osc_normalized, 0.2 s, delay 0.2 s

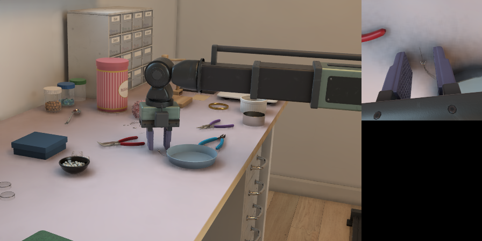R 664 88 19, 0 0 -100, -86 -51 0, 30. Camera 222 1217 433, 31 -91 -28, -94 -33 4

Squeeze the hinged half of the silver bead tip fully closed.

[0.000, 0.000, 0.000, 0.000, 0.000, 0.000, 0.35]
